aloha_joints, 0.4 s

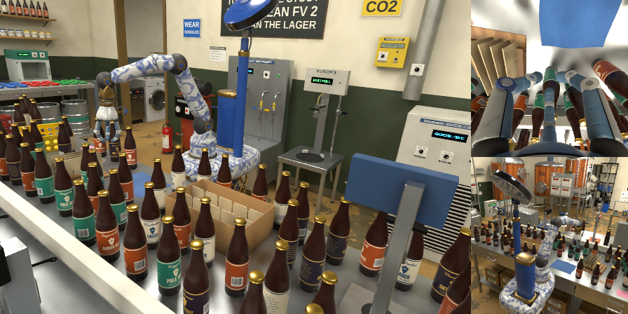R joints 14 20 -6 89 2 68 -80, 513 -155 225, 4 -3 -100, 51 86 0, 26, tips 0 -21 146, 18 11 147, -18 10 147. Torso joints 585. Base. Camera 1209 1028 632, -77 -54 -34, -59 81 5
[0.241, 0.350, -0.109, 1.560, 0.029, 1.185, -1.391, 0.18, 0.000, -0.021, 0.146, 0.018, 0.011, 0.147, -0.018, 0.010, 0.147, 0.585, 0.000, 0.000, 0.000]

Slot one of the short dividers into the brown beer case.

[0.434, 0.537, -0.097, 1.306, 0.058, 1.246, -1.757, 0.18, 0.000, -0.021, 0.146, 0.018, 0.011, 0.147, -0.018, 0.011, 0.147, 0.585, 0.000, 0.000, 0.000]
